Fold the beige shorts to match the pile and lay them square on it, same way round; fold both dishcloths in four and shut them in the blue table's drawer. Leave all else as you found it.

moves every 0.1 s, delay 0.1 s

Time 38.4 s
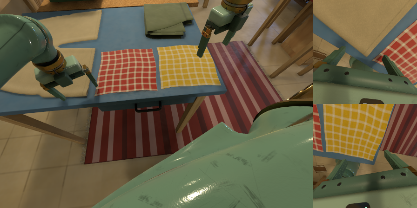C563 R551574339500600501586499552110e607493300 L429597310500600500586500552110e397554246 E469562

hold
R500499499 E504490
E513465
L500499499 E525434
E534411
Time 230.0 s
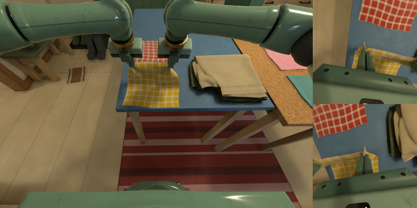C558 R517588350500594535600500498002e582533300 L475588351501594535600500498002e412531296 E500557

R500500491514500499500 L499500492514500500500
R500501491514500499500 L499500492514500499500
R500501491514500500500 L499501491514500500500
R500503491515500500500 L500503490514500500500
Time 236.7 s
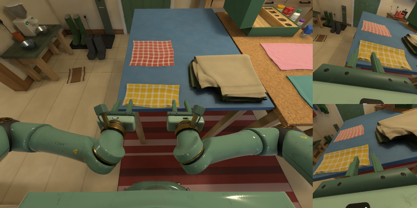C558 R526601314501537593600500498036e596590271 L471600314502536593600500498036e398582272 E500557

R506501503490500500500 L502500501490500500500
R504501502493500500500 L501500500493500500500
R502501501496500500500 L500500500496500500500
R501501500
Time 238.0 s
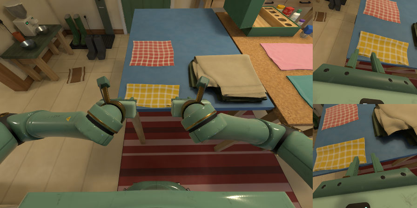C558 R528599315501570571600500499036e591592272 L472598314501570571600500498036e403581277 E500557

R500498501482499500500e495481523 L502499501482500500500
R500498501482499500500e504467530 L501499502482500500500
R501499500481500500500 L501499501481500501500
R501499500481500500500e509458526 L501499501481500501500
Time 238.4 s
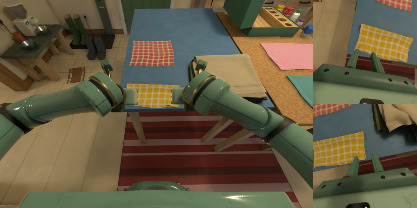C558 R527597316501587550600500500036e591582282 L473596315501587550600500499036e405573283 E500557

R501498500481500500500 L501498501482500500500
R501497500481500500500e505464518 L501498501482500500500
R500497500482500500500 L501498500482499500500
R500497501482500500500e500472513 L502498500482499500500
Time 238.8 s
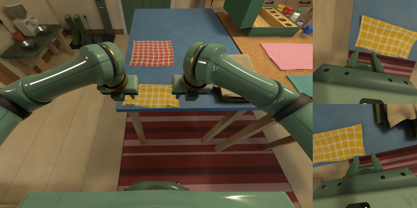C558 R528596316501597523600499500036e593569289 L474595316500597523600500499036e407566288 E500557

R500497501482500500500 L502498501482500500500
R500497501482500501500e498474511 L501498501482500500500
R500497500482499501500 L501498501482500500500
R501497500482500500500 L502498501482500501500
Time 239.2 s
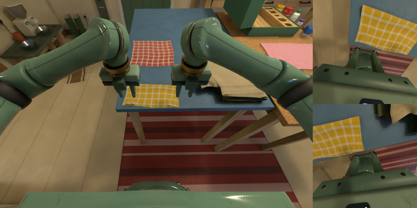C558 R528594316500600495600500500036e592559293 L474594316500600496600500500036e410559292 E500557

R500497500482500500500 L502498501483500501500
R500498500486500500500e493482507 L501499500486500500500
R500499501491500500500 L500499500490499500500
R500499500495500500500 L501500500495500500500
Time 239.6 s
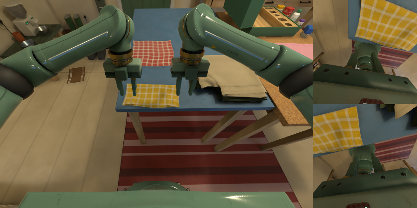C558 R528593317501596472600500500036e588553296 L475593316500596472600500500036e414554295 E500557

hold
hold
hold
B500501499
B500505495
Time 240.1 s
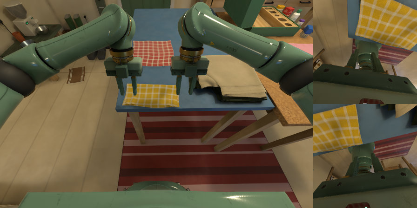C558 R528593317500595469600500500036e588553296 L475593317500595469600500500036e415554296 E500557

B501511489
B502518483
B502523477
B502528471
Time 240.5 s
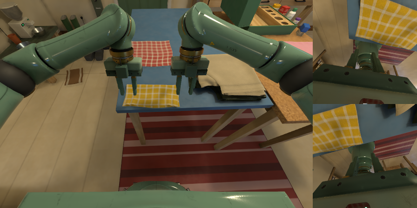C558 R528593317500595469600500500036e588553295 L475593317500595470600500500036e414554297 E500557

L500500499 B503534466
B504540461
B505545456
B505549451
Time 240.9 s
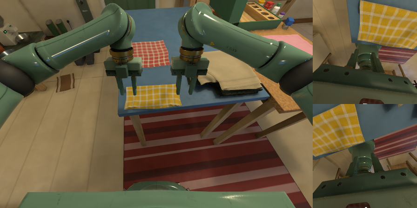C558 R528593317500595469600500500036e587553295 L475593317500595470600500500036e414554297 E500557

B506553447
B507557443
B507560440
B507563437
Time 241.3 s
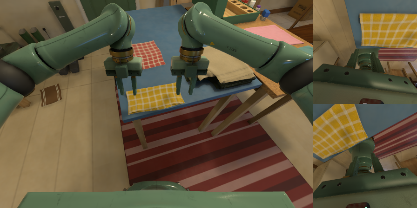C558 R528593317500595469600500500036e587553295 L475593317500595470600500500036e413554298 E500557

B508565434
B509567432
B510570431
B508570429
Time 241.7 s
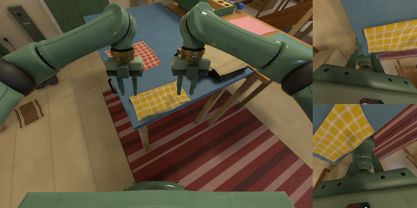C557 R532591316502595469600498501036e598552293 L480592317501595470600499500036e424552300 E500557

B508568430
B510570430
B510572430
B509570431
